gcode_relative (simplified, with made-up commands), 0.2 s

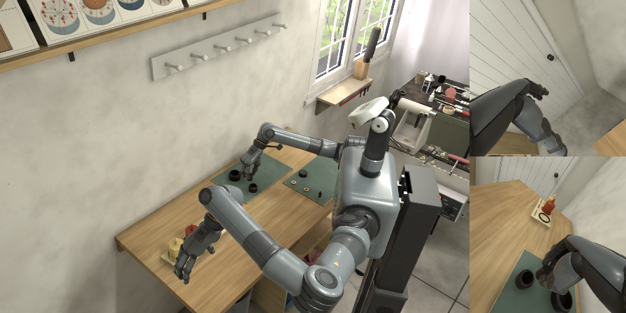R 489 -389 982, 1 -1 -100, 60 80 0, 18, tips 16 30 123, 25 65 125, 6 65 124, -14 43 56. L 507 339 1230, 0 -1 -100, -56 -83 1, 96, tips 17 13 122, 29 -106 123, 6 -107 125, -18 -107 121. Camera 236 1042 2169, 18 -78 -60, -97 -24 2

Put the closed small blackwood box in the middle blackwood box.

T1 G91 G1 X-13.6 Y1.4 Z0.5 A-0.1 B-0.1 C1.2 S3.3
T2 G91 G1 X-0.2 Y0.1 Z0.0
